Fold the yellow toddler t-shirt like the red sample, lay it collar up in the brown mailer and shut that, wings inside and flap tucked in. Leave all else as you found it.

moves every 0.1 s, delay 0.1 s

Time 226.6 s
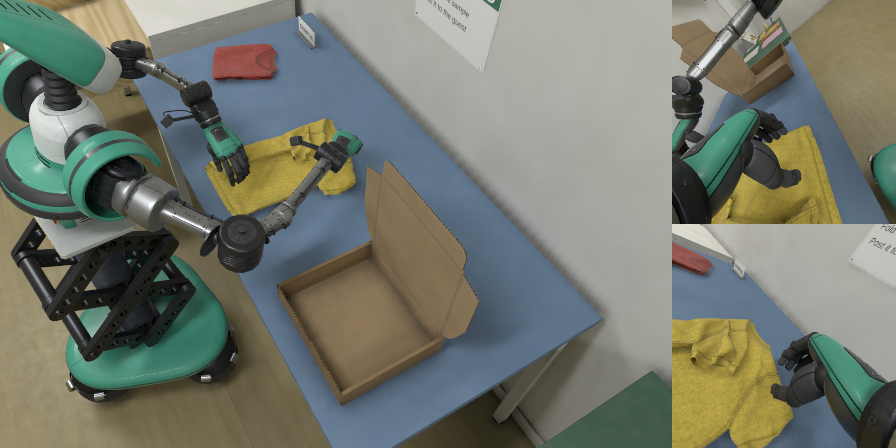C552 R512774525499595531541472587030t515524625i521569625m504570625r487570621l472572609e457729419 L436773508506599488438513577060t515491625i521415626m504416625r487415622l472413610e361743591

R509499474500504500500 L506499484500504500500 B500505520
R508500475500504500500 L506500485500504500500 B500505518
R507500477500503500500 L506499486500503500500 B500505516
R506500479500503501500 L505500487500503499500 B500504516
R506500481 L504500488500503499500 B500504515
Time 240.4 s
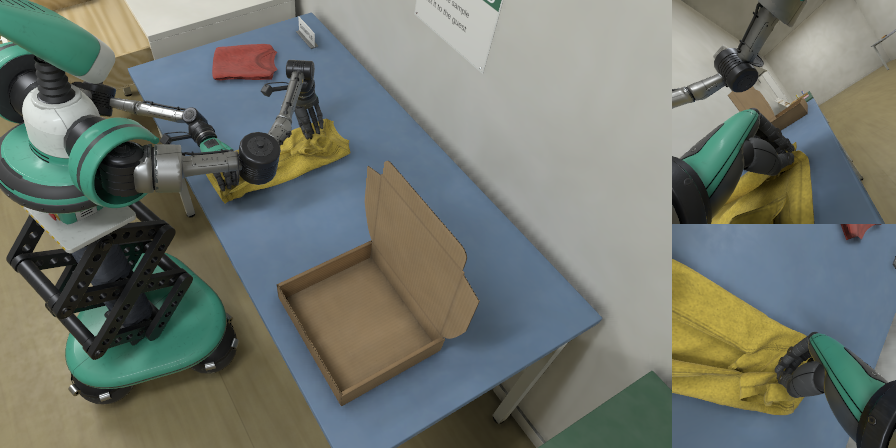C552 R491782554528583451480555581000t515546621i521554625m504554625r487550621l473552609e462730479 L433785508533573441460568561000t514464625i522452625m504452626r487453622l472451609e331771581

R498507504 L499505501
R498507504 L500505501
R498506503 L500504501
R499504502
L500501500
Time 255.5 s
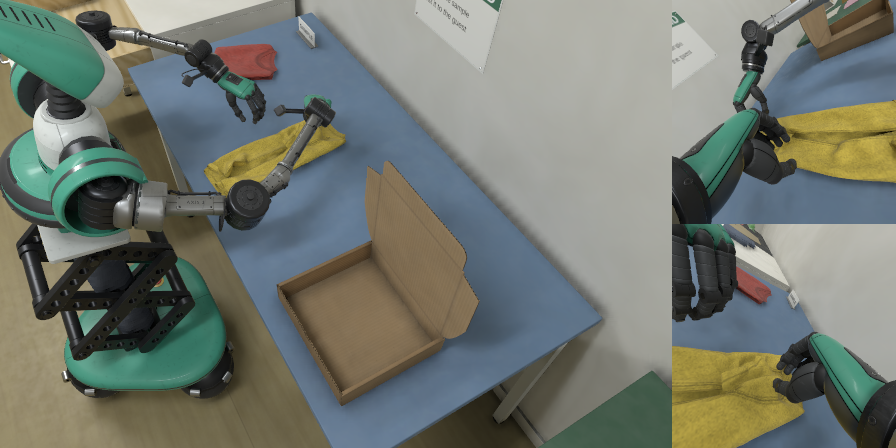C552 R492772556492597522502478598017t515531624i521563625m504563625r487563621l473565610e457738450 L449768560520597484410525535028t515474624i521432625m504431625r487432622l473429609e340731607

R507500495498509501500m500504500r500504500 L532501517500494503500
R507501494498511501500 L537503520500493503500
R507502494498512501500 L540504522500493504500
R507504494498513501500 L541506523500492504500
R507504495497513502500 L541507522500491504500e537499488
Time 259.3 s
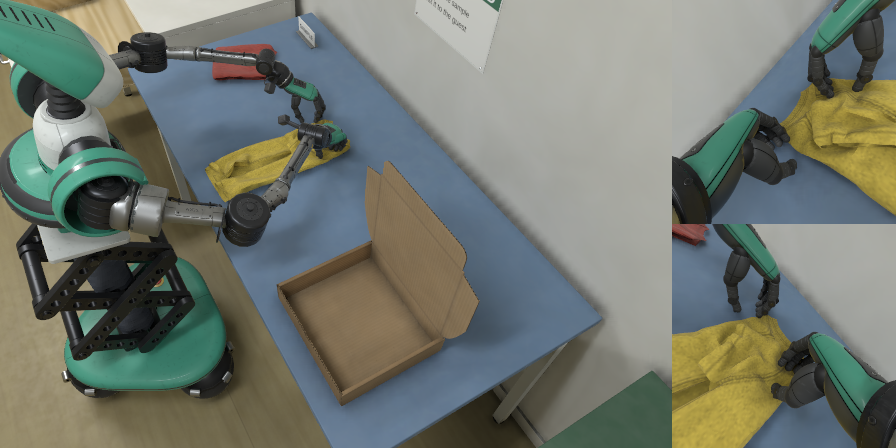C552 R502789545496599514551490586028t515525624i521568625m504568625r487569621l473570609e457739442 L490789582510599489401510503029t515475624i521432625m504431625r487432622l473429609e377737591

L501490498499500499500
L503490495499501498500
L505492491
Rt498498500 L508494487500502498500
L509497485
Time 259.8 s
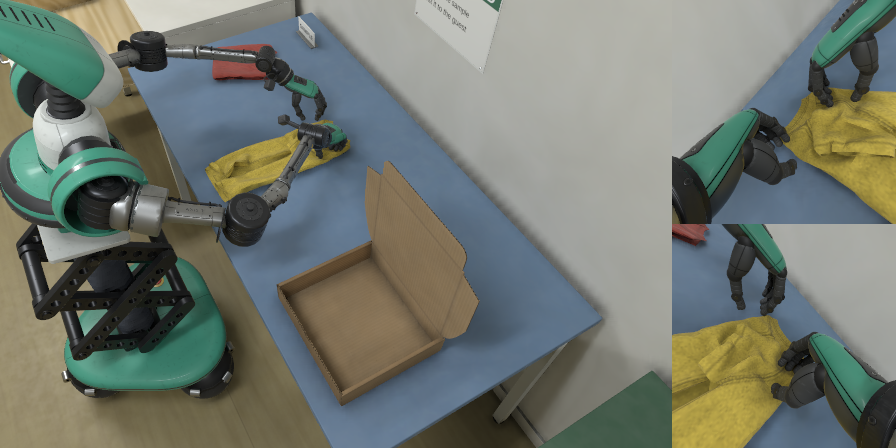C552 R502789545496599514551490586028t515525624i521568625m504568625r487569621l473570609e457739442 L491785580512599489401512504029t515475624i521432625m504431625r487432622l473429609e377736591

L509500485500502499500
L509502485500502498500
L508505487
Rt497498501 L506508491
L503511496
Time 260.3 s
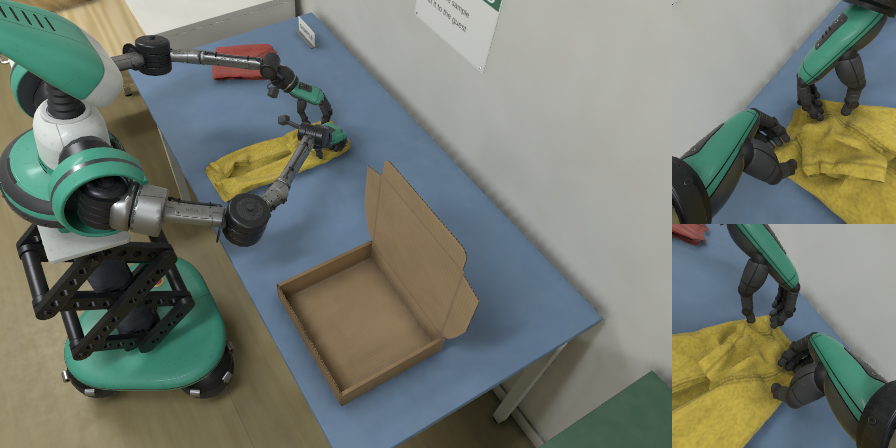C552 R502789545496599514551490586028t515525624i521568625m504568625r487569621l473570609e457739442 L495786573514598488401515507029t515475624i521432625m504431625r487432622l473429609e381737588

L501510498
L500508499
Rt498498500 Lr500501500l500502500
Lt500494499i500502500m500502500r500505500l500506500
Lt501489498i500505499m500503499
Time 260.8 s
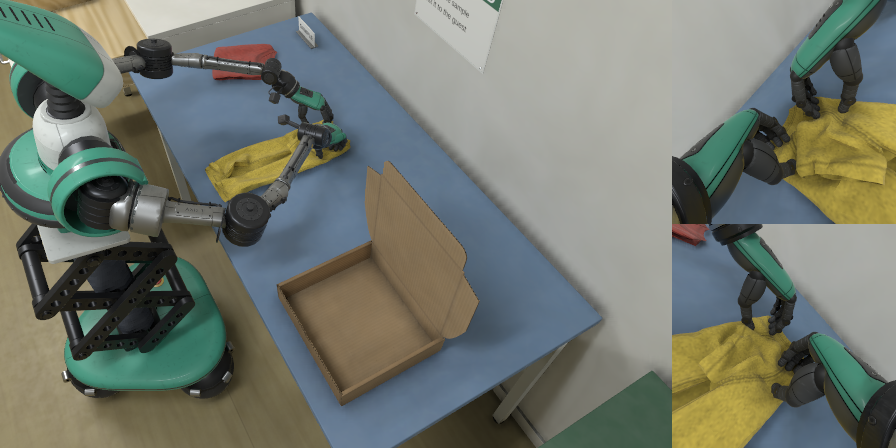C552 R502789545496599514551490586028t515525625i521568625m504568625r487569621l473570609e457739442 L496790572514598488401515507028t515475624i521432625m504431625r487432622l473430609e382739586

Lt501486497i500507499m500504499
Lt501492498i500505499r500503500l500502500
Lt500499500i500501500l500502500
L501500501t499504501r500503500l500503500
Lt499505502i500498501m500500501
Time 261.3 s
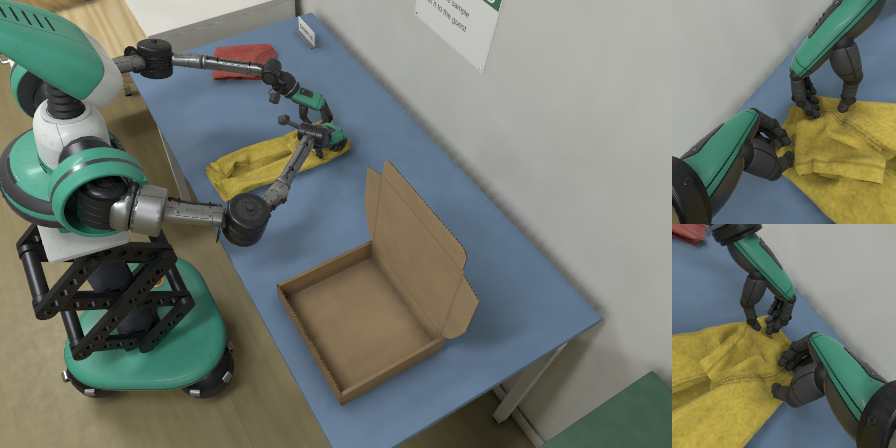C552 R502789545496599514551490586028t515525625i521568625m504568625r487569621l473570609e457739442 L496790572514598488401515507012t516464622i521438624m504435624r487438622l473436610e382739586

Rt499498500 Lt499504502
Lt500504501l500501500
Lt500502501m500501500r500502500l500502500
hold
Lt500502501
L499501501
L499501503m500501500
L498501505
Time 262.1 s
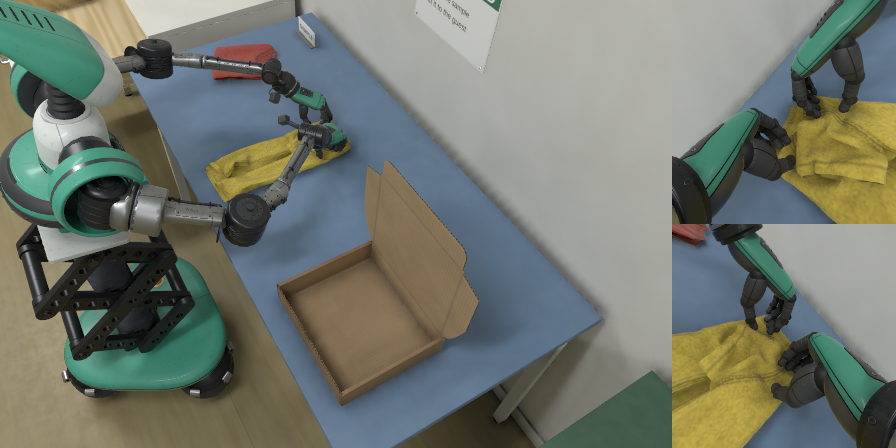C552 R502789545496599514551490586028t515525624i521568625m504568625r487569621l473570609e457739442 L496790572514598488401515507017t516468624i521436625m504436625r487441622l473439609e382739586

L497501506
L496502506t499501500r500501500l500501500
L496502507i500501500
L496501507
L496501508
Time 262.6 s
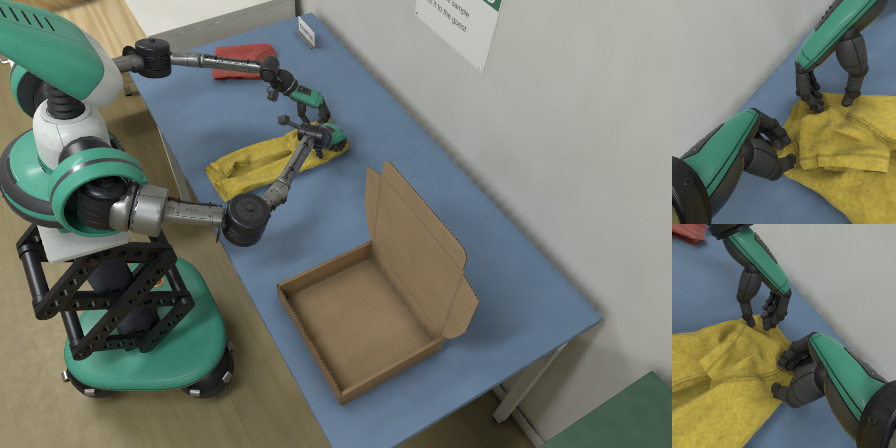C552 R502789545496599514551490586028t515525624i521568625m504568625r487569621l473570609e457739442 L494790575514598488401515507016t517467624i521437625m504437625r487442622l473440609e380739587

L497502507
L497502506
L498502504
L498501503
L499501502
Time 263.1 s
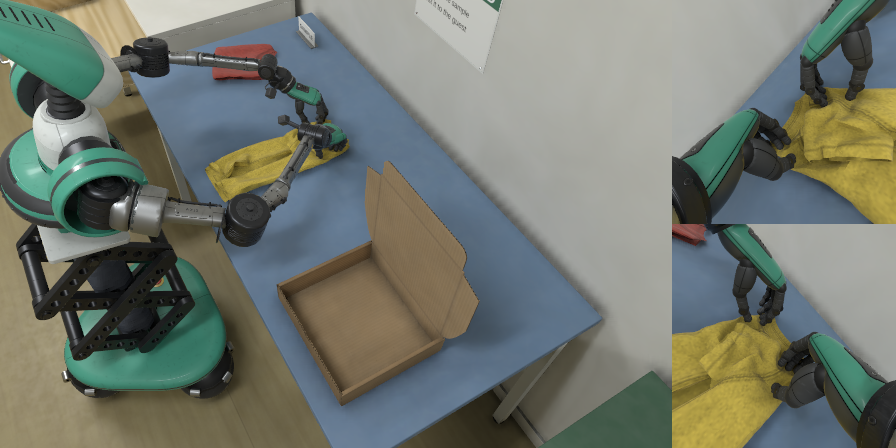C552 R502789545496599514551490586028t515525624i521568625m504568625r487569621l473570609e457739442 L493790578514598488401515507015t517467624i521437625m504437625r487442622l473440609e379739589

Rt498498501
hold
hold
R500498499t498496500i500502500m500502500r500502500l500502500 L500497501
R501494499499500500500 L501493501500499501500t498504501i500498500m500498500r500497500l500497500
R503490500t499495500r500501500 L503489501501497503500t498507500i500495500m500495500r500492500l500492500
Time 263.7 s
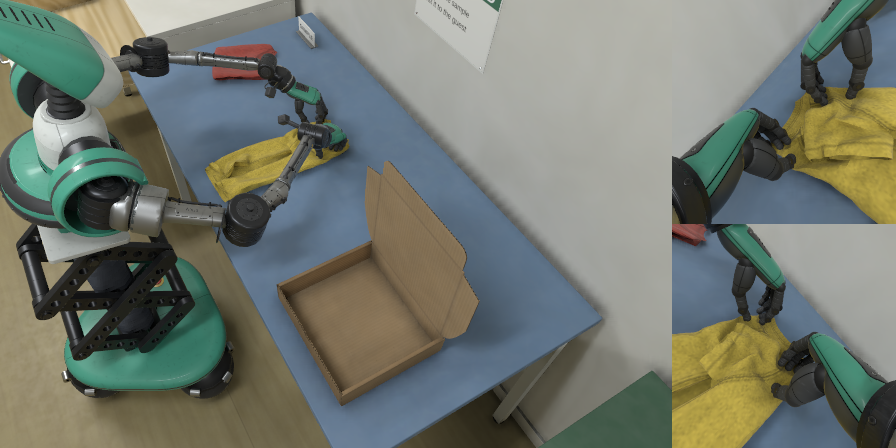C552 R503788545496599513551491586031t514523625i521569625m504570625r487570621l473572609e457739441 L492789579513598488401514506017t516469624i521437625m504437625r487442622l473440609e379739589

R506487503498501500500t500498500 L505486499501496505500t499507500i500494500m500494500r500488500
R511489505498502500500t501501500 L508488498501496505500t499506500i500495500m500495500l500492500
R517493507497502500500t501502500 L510493498501496504500l500494500
R519499508497503500500 L511499499501496504500
R519502509497503501500 L510502500501497503500
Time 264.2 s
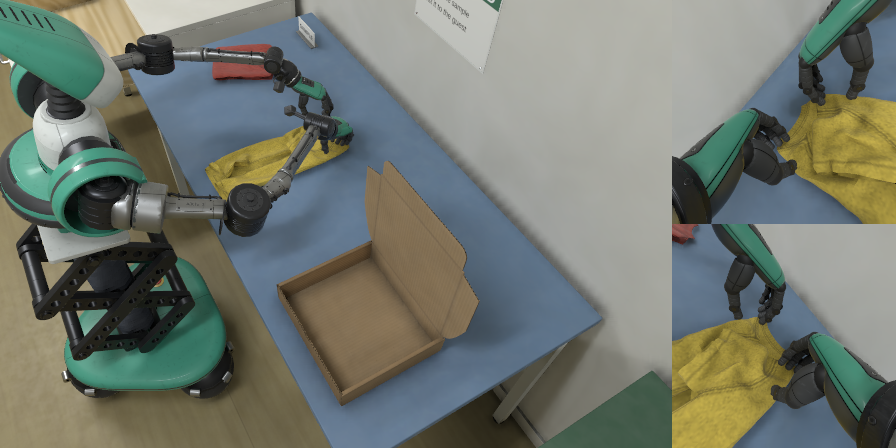C552 R509784547495599510553494584032t514523625i521570625m504570625r487570621l473572609e458736449 L496785578506599491400506500031t515476624i521430625m504430625r487430622l473429610e385735585

R514507507498503501500 L507505499500498503500
R509510504498502501500 L504508499500498502500
R504510502 L502508499
R501508500 L500507500
R500505500 L500504500
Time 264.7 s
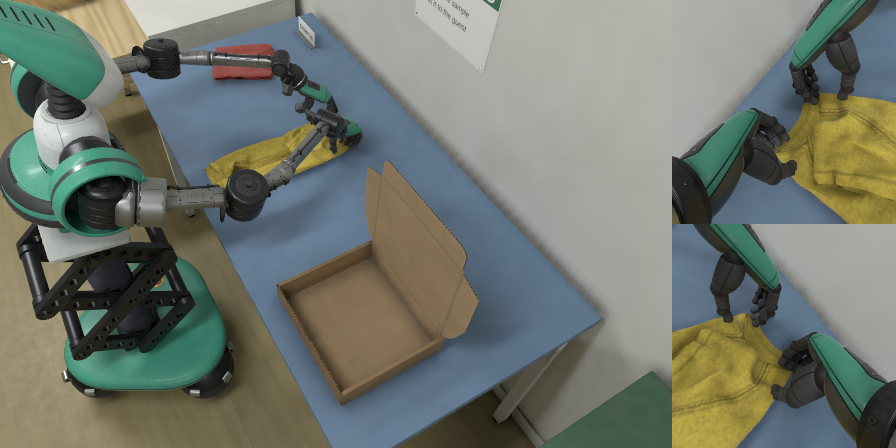C552 R513788549494600507556498583032t514523625i521570625m504570625r487570621l473572609e456736457 L498788578504600491400503497031t515476624i521430625m504430625r487430622l473428610e388735581

hold
hold
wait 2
R499501499 L499501500
R499503500 L499503500
R500504500 L500504499
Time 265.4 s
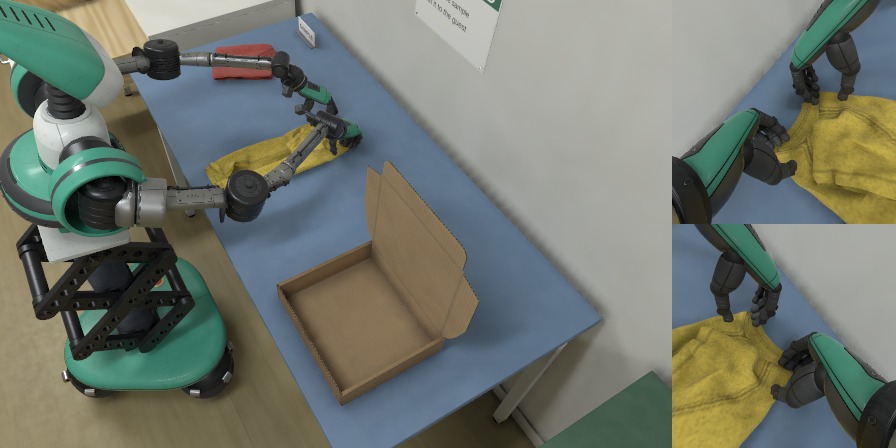C552 R513789549494600507556497583032t514523625i521570625m504570625r487570621l473572609e456736457 L498789578504600491400503497031t515476624i521430625m504430625r487430622l473428610e388735581

R500504500 L500503499
R499504500t501501500 L500503499
L500504500t501500500
R500505500 L501504500
hold
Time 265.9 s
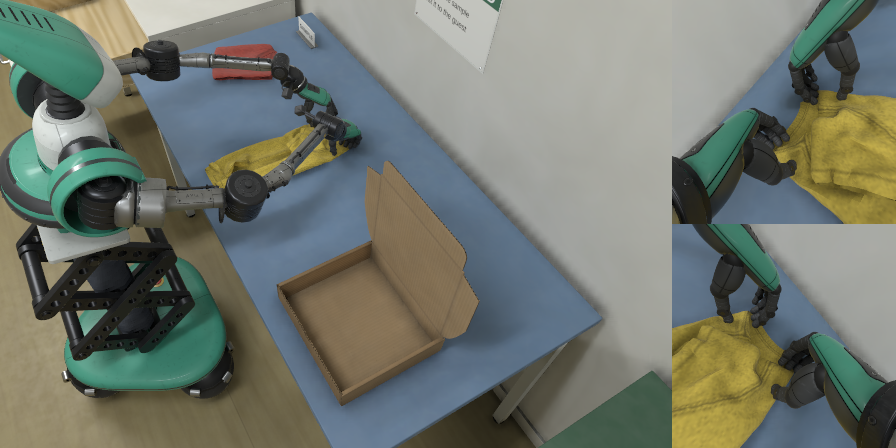C552 R513790549494600507556497583031t514524625i521570625m504570625r487570621l473572609e456737457 L498790578504600491400504497031t514476624i521430625m504430625r487430622l473428610e389736580

Rt501500500 L501505500
Lt501500501
hold
Lt502500501
L500505500
Rt502500500
Lt502500500
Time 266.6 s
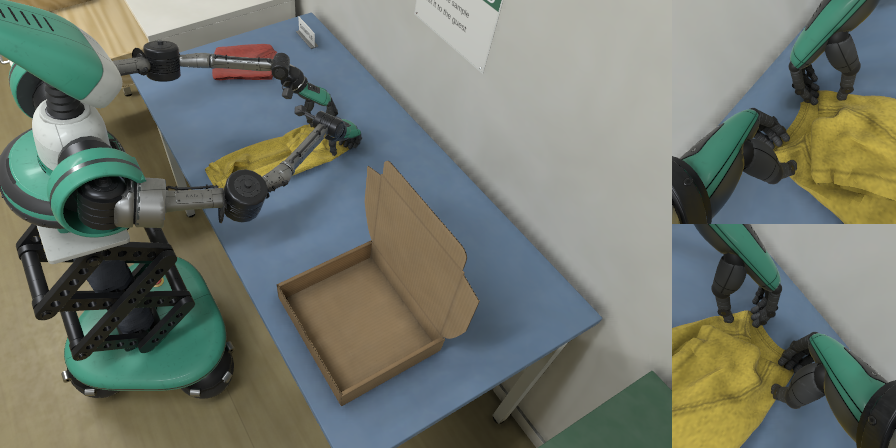C552 R513790549494600507556498583031t515524624i521570625m504570625r487570621l473572609e456737457 L498790578504600491400503497031t515476625i521430625m504430625r487430622l473428610e389736580

Rt501503500i500497500m500496500r500497500l500497500 Lt501496500i500502500m500503500r500504500l500503500
Rt500504500i500495500m500495500r500495500l500495500 Lt501494500i500504500m500504500r500506500l500505500
Ri500495500m500495500 Lm500504500r500506500
Rt500504500i500495500m500495500r500495500l500495500 Lt500495500i500504500m500505500r500506500l500505500
Rt500504500i500495500m500495500r500495500l500495500 Lt500495500i500504500m500505500r500506500l500505500
R501505501t500504500i500495500m500495500r500495500l500494500 L501504501t500495500i500504500r500506500l500506500
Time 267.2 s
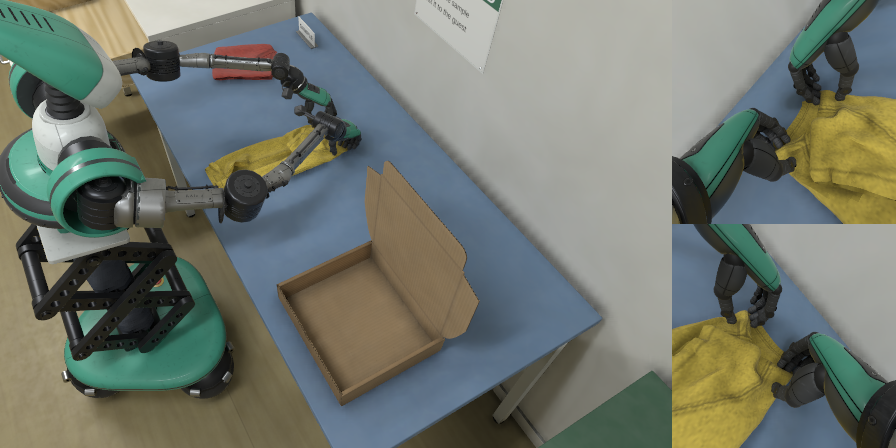C552 R513790549494600507556498583022t515527624i521564626m504564626r487564622l473566609e456737457 L498790578504600491400503497021t515471625i521435625m504436625r487437622l473434610e389736580

Rt500505500i500494500m500494500r500495500l500494500 Lt500495500i500504500m500505500r500506499l500506500
Rt500505500i500494500m500494500r500495500l500494500 L501505501t499495499i500504500m500505500r500506499l500506500
Rt500506500i500494500m500494500r500495500l500494500 Lt499494499i500504500m500505500r500506500l500506500
Rt500507500i500494500m500494500r500495500l500494500 Li500505500m500505500r500505500l500506500
Rt500507499i500494499m500494499r500494500l500494500 Li500505500m500505500r500505500l500506500
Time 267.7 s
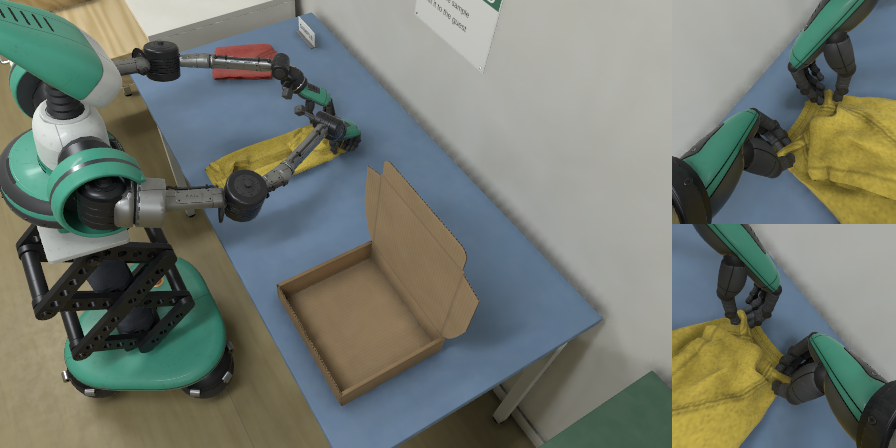C552 R513790549494600507556497583011t515530625i521555626m504557626r487557622l472557610e455737457 L498790578504600491400504497008t516465624i521441625m504442625r487446622l472443610e389736580

Rt500502499i500493499m500493499r500494500l500494500 L500505501t499496500i500505500m500505500r500506500l500506500
Ri500494499m500493499r500494500l500495500 Li500505500m500506500l500505499
R500505500m500494500r500494500 Lt500499500i500506500m500506499
Rt499506499i500499499m500499499 Li500506499m500507499
Rt500511498i500497499m501499498 L500506501t499500499i500507498m501502499
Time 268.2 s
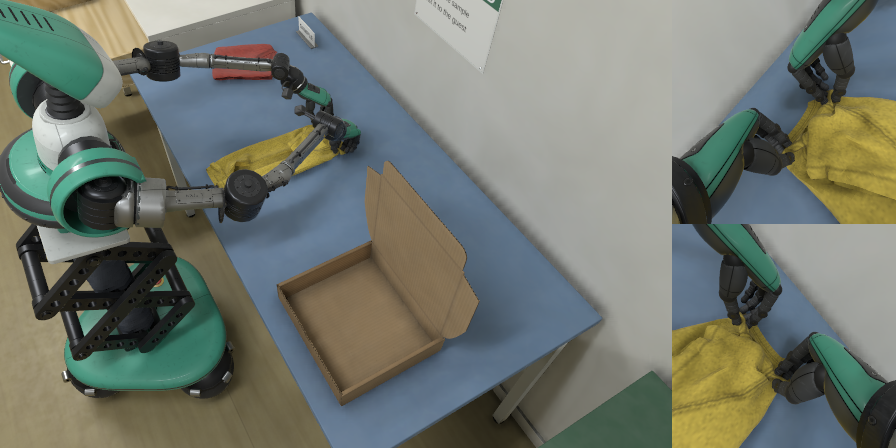C552 R513790550494600507556497583003t516531624i521548625m504550626r487548622l472549610e456737457 L498790578504599491400504497002t516464625i521447626m503447626r487452622l473451609e389736580

Rt500514497i500496498m501498498 Lt500493498i500504498m501503498
Lt500488497i499505498m501503498
R501505500i499494498 L499505501t500485496i499506498m500504498
hold
Lt500487496
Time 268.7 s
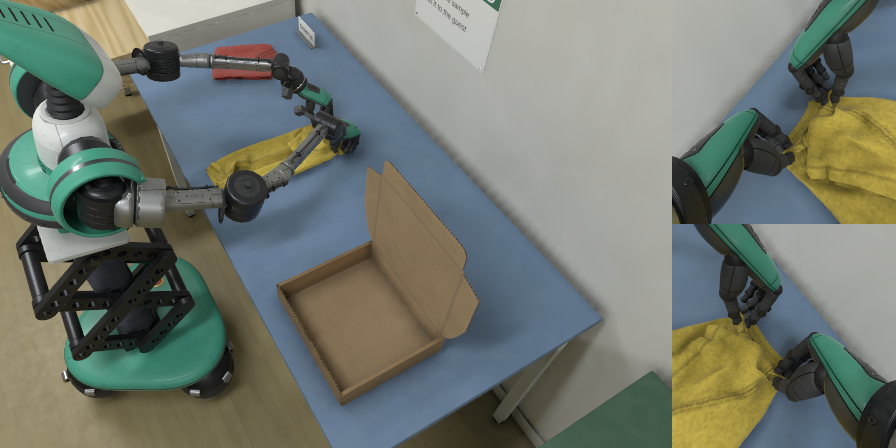C552 R513790549494600507556497583001t517535625i522550625m504551626r487547622l472549610e456737457 L498790578504599491400504497001t516463625i521448626m504448626r487452622l472451609e389736580

Rt499512496m500496498
L500506501
hold
hold
R501506500
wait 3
R501505500
hold
hold
L500505501
hold
hold
L500506501
hold
hold
R500501499501500499500t500514495i499493497m500495498 L500501501501500500500t501485496i499508497m501506498
R500496499502500497500t500519494i499491496m500494498 L499495501502500499500t501481493i499510496m501507497
R499488498503500496500i499490496 L497487500502499497500t501480493i499511496
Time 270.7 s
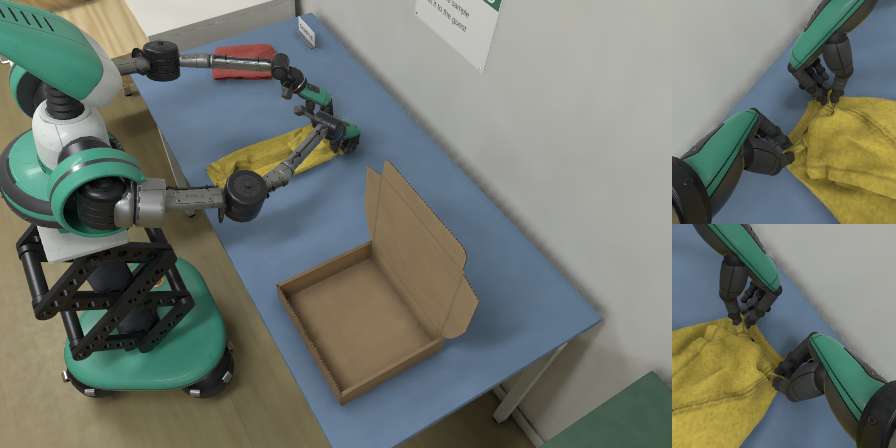C552 R513790549495600508556496583001t516534624i521549625m504551625r487547622l472549610e456737455 L498790578504600492400504497000t516463625i521448626m504447627r487452622l472451609e388736581

R496480497503500495500 L495479498503499495500m500508496
R493474496504500493500t501519493 L493475497504500493500
R491474495505500492500i499489495m501494497 L491474495504500492500
R489475494505500492500 L489475494504500492500t501480492i498512495
R488476493504500493500 L488476493504500493500
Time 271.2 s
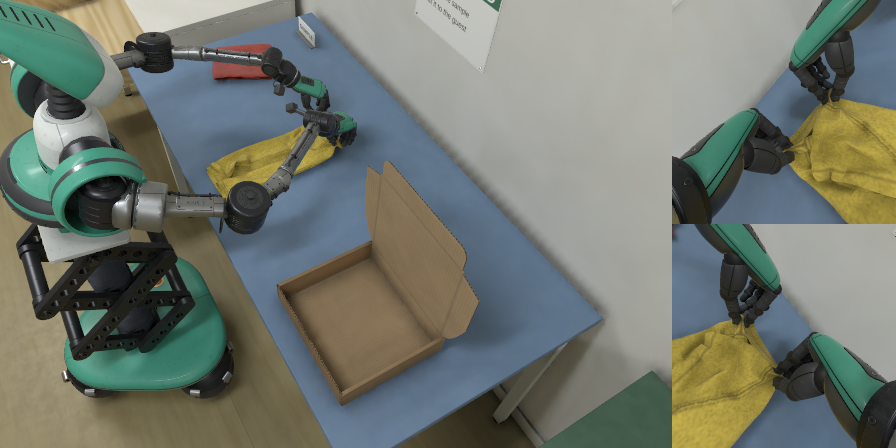C552 R511780548505599514555486582000t516535625i522549625m503550626r487547622l472549610e458736446 L496780577514599497401514497000t516462625i521448626m503449626r487452622l472451609e382734588

R487476492504500493500 L487477493504500493500
R486476492504500493500e502494477 L486477493504500493500m502507497e482493514
R485477492504500493500e501494478 L485477492504500493500
R485478492504500493500 L484477491504500493500
R484480490504500493500 L483479491504500493500
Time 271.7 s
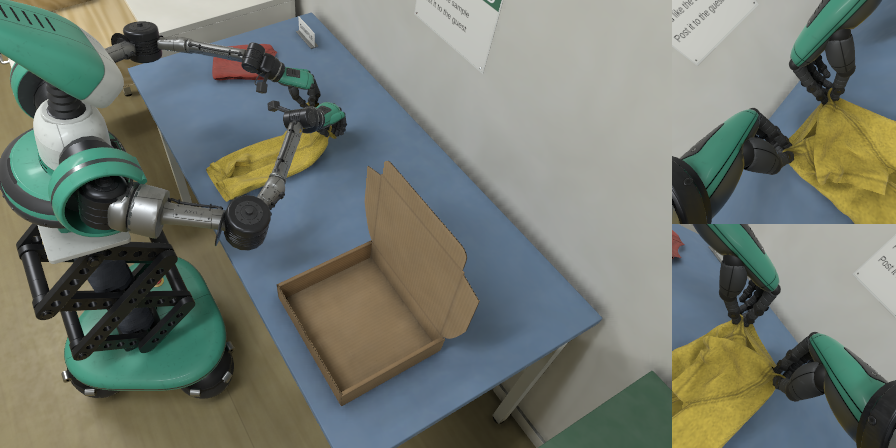C552 R504767544520596522552471580000t516536624i523550625m504550626r487547622l472549610e459733432 L489767573528596505404528499000t515462625i520448626m504449627r487452622l472451609e371731597

R482481490504500493500 L483481490504500493500
R481482489505500493500 L482482489504501493500
R480483489505500493500 L480483489504501492500
R482486489504500493500 L481486490504500493500
R483489491503499494500 L483489490504500494500
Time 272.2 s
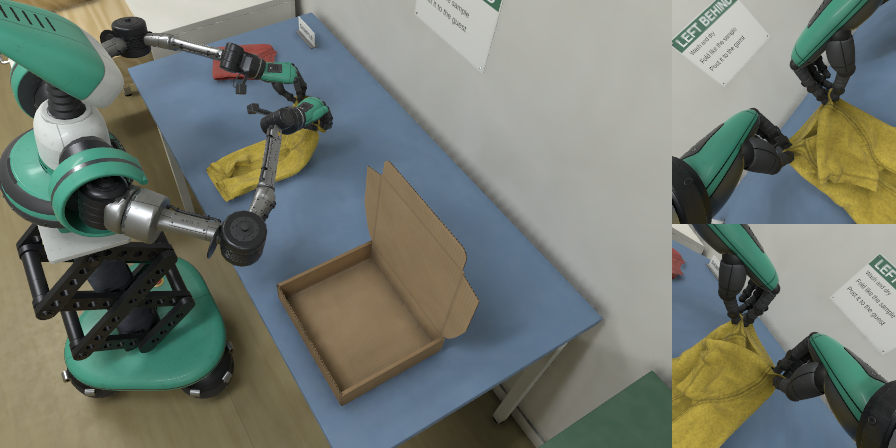C552 R496758540531591528548459578000t516536624i523550625m504550626r487547622l472549610e458734424 L481758569540591511408540501000t515462625i520448626m504448627r487452622l472451609e363731601

R487492493502499495500 L487492492503500496500
R491495495502500497500 L491495495502500497500
R495498497 L495498498
hold
L500500500
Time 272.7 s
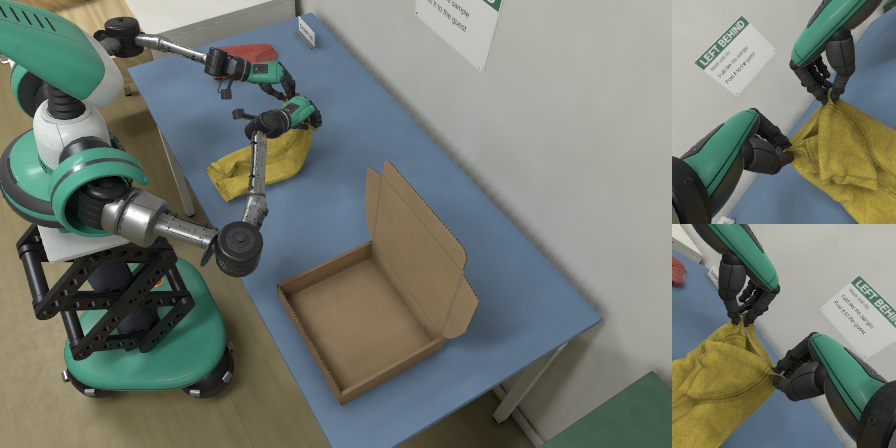C552 R490754537538587532545453576000t516536624i523550625m504550626r487547622l472549610e456735419 L476754565546587515411546503000t515462625i520448626m504448627r487452622l472451609e358732602

hold
hold
hold
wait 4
B499500500
B490500500
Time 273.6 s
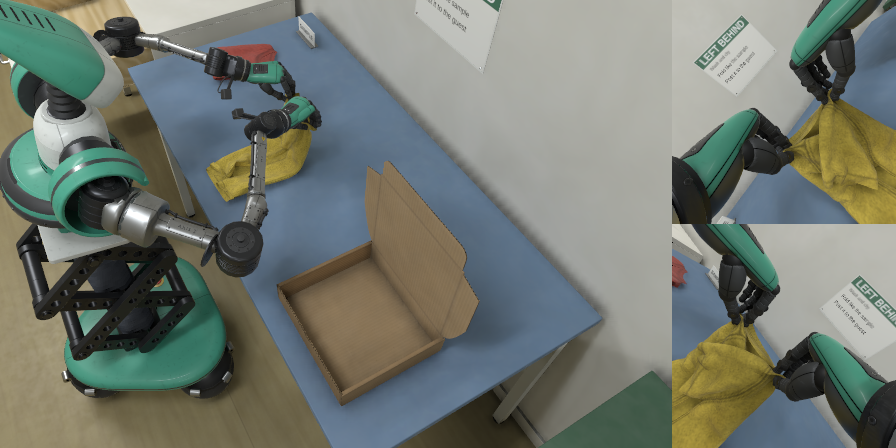C552 R490754537538587532545453576000t516536624i523550625m504550626r487547622l472549610e456735419 L476754565546587515411546503000t515462625i520448626m504448627r487452622l472451609e359732602

B475499499
B460499499
B449499499
B443499499
B443499498
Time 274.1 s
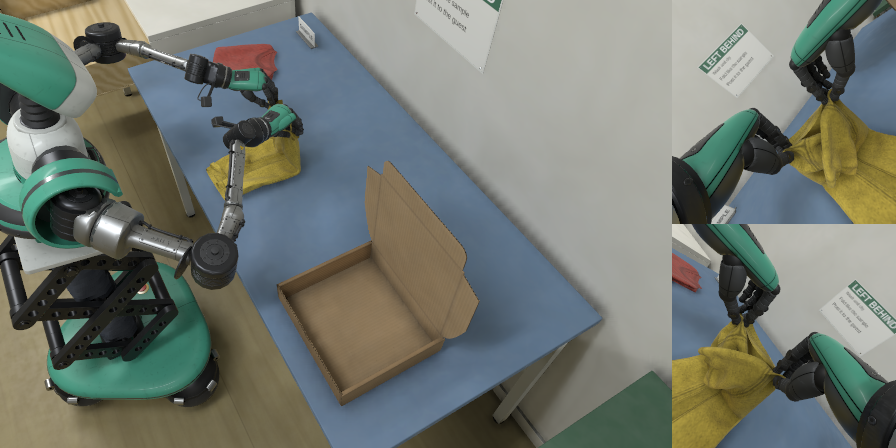C552 R473754526538587532545453576000t516536624i523550625m504550626r487547622l472549610e438735408 L458754555546587515411546503000t515462625i520448626m504448627r487452622l472451609e341732592

B451499498
B463499499
B479499500
hold
hold
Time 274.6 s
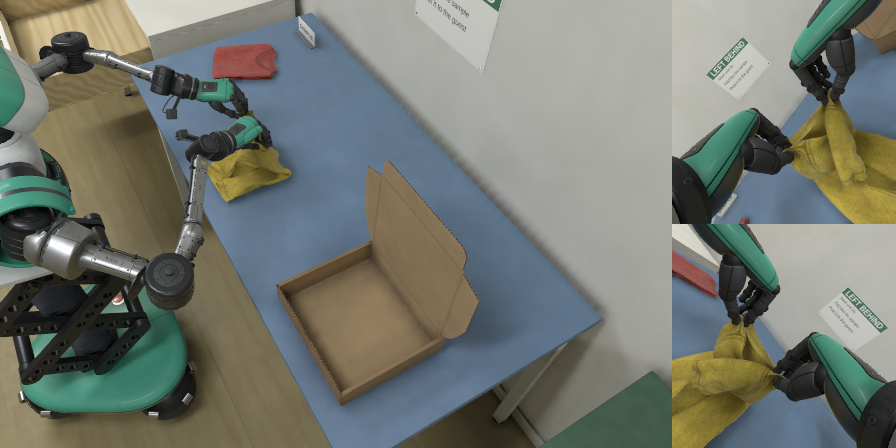C552 R459754517538587532545452576000t516536624i523550625m504550626r487547622l472549610e424735400 L444754546547587515412547504000t515462625i520448626m504448627r487452622l472451609e328732584

hold
hold
hold
hold
hold
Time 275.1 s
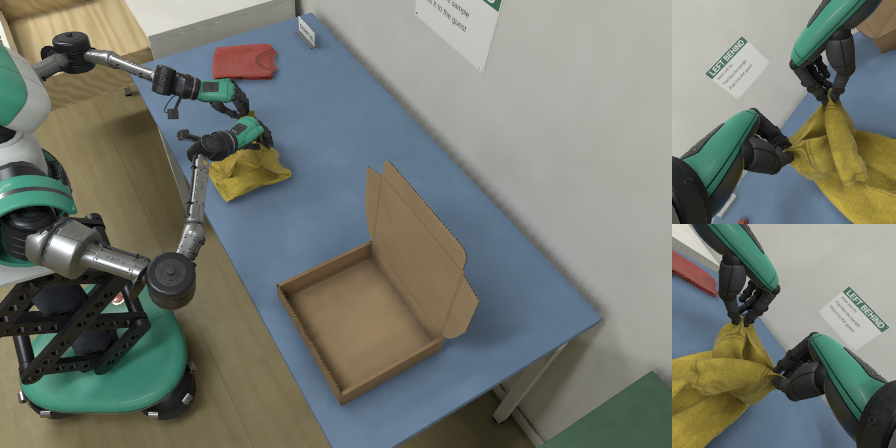C552 R459754518538587532545453576000t516536624i523550625m504550626r487547622l472549610e424735400 L445754546546587515411546504000t515462625i520448626m504448627r487452622l472451609e328732584

hold
hold
R497501498501500498500 L496501498501500498500
R493504497502500496500 L493504497502500496500
R490508496504500494500 L489509496503500493500
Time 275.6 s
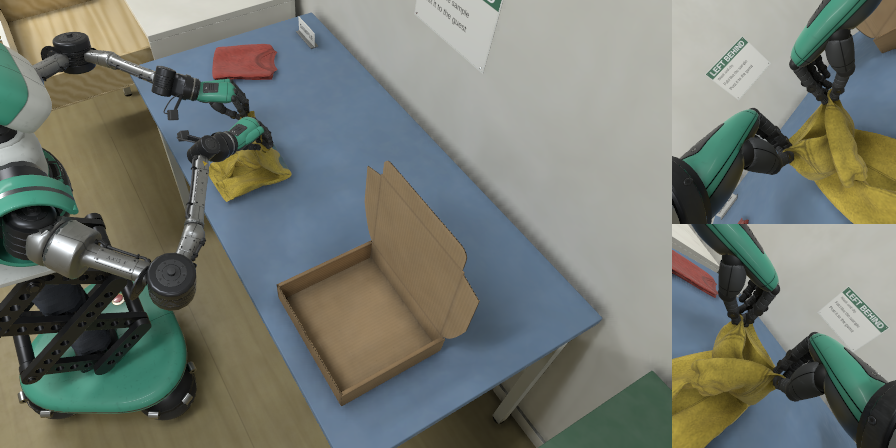C552 R459755518539586532544452575000t516536624i523550625m504550626r487547622l472549610e424735399 L444755546548587516412548504000t515462625i520448626m504448627r487452622l472451609e328732584

R488511495505500492500 L487511495504500492500
R487513494505499491500 L485514493505500490500
R485514493505499490500 L484515493506499490500
R486516493505500491500 L484517492505499490500
R486517493505500491500 L486516493505500491500
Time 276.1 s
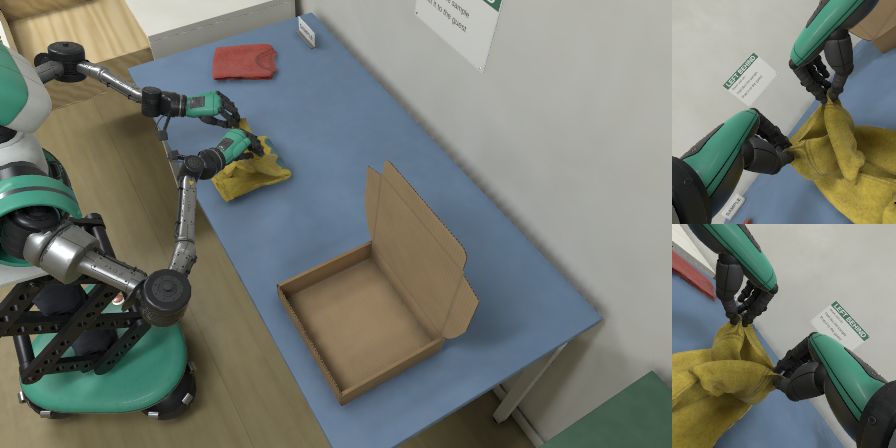C552 R453761515551577539535440572000t516536624i523550625m504550626r487547622l472549610e420742394 L438761543560577523420560508000t515462625i520448626m504448627r487452622l472451609e320740584

R487517493505500492500 L487517493505500491500
R487518493505500492500 L488518493504500492500
R488518493505500492500 L488519493504500492500e489514495
R488519493505500492500 L489518494504500492500
R489519493504500493500e489512493 L489519494504500493500
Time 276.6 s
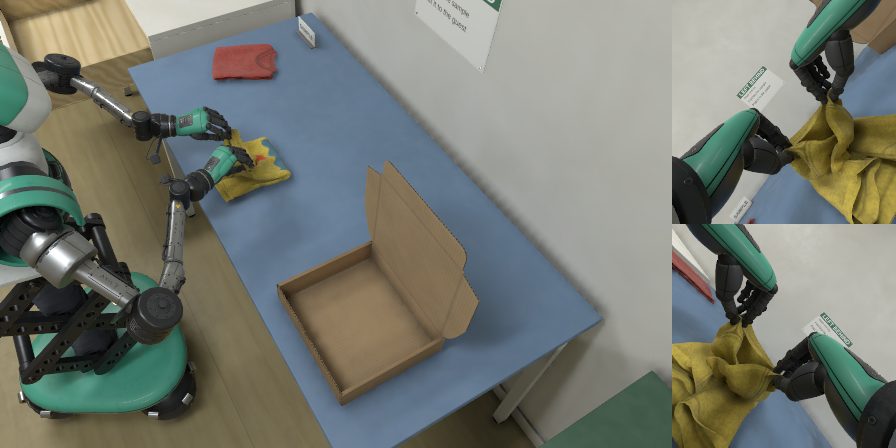C552 R446770512562564546525429565000t516536624i523550625m504550626r487547622l472549610e412753388 L431770540572564528431571514000t515462625i520448626m504448627r487452622l472451609e312750582

R490520494503500494500 L490520495504500494500
R492518495503500494500 L492518496503500494500
R493516497503500495500 L494515496503499495500
R495512498502500496500 L495512497502499496500
R497509498 L496509498
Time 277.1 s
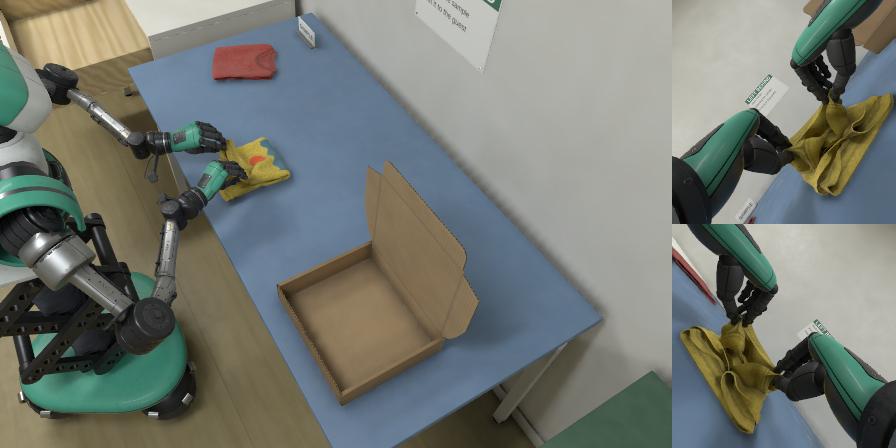C552 R442778510568555549518423562000t516536624i523550625m504550626r487547622l472549610e407758386 L427779538577555532438577517000t515462625i520447626m504448627r487452622l472451609e308756579

R498505499501500499500 L498505499501500499500
hold
hold
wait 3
R501499499
hold
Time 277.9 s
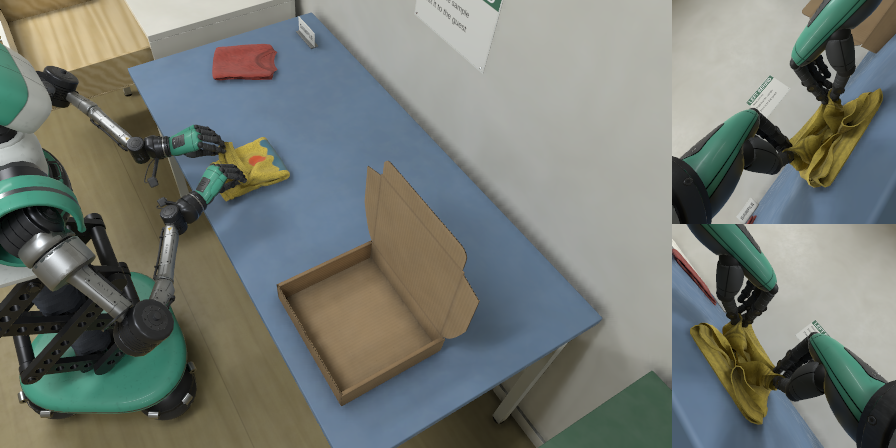C552 R442780509568554549517423561000t516536624i523550625m504550626r487547622l472549610e406759386 L427780537578554532439577518000t515462625i520447626m504448627r487453622l472451609e308757578

hold
hold
R500500498 L499500499
R499501496 L498500498
R498503494 L497502497500500499500
R498504494500501499500 L497503497
